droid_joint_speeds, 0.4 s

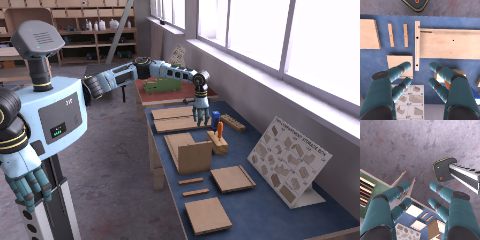R joints 142 81 -110 110 -71 113 52, 371 -380 1320, 5 4 -100, -94 35 -4, 36, tips 19 -26 131, 19 26 131, -19 26 131, -19 -26 131. L joints 116 59 -125 68 -73 82 129, 531 458 1157, 1 0 -100, -58 82 -1, 35, tips 18 26 131, 19 -26 132, -19 -26 132, -19 26 131. Torso joints 860. Base. Camera 849 -704 1735, -31 85 -43, 94 34 -1

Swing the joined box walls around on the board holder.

[0.00, 0.00, 0.00, 0.01, 0.00, 0.00, 0.00, 0.68, 0.000, 0.000, 0.000, 0.000, 0.000, 0.000, 0.000, 0.000, 0.000, 0.000, 0.000, 0.000, 0.01, 0.01, 0.00, 0.01, 0.00, 0.00, 0.00, 0.69, 0.000, 0.000, 0.000, 0.000, 0.000, 0.000, 0.000, 0.000, 0.000, 0.000, 0.000, 0.000, 0.000, -0.024, -0.043, -0.023]
